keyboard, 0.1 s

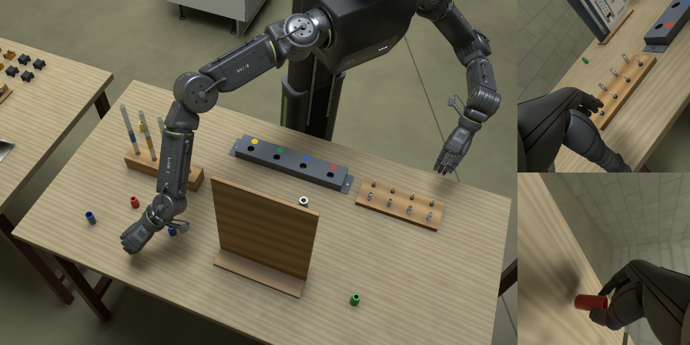R -350 1226 617, -45 84 30, -53 2 -85, 8, tips 13 24 104, 13 53 105, 5 37 61, -8 34 54, -18 33 49. L 558 1175 879, 0 100 0, 61 0 79, 81, tips 13 10 103, 18 -89 104, 3 -90 105, -11 -90 102, -24 -88 86. Base. Camera 1287, 0 82 57, 100 0 0

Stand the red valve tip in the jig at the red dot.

R> d15 r8 w11 q4 l1 x8 index 0 -2 -1 middle 0 0 -2
